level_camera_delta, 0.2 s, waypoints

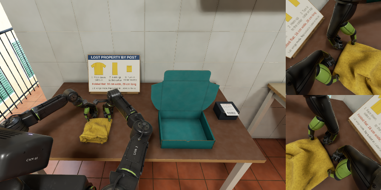R -238 744 747, -1 97 -26, -52 22 83, 36, tips 15 21 124, 21 72 125, 4 73 125, -12 73 122, -27 75 109. L -347 743 746, 0 97 -25, -55 -21 -81, 36, tips 15 -21 124, 21 -73 125, 4 -73 125, -13 -73 122, -27 -75 109. Base. Camera 1572, 0 60 80, 100 1 0

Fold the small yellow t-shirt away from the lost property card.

R500502500500500500499t500500500i500500500m500500500r500500500l500500500 L500503499500500500499t500500500i500500500m500500500r500500500l500500500 B500500500
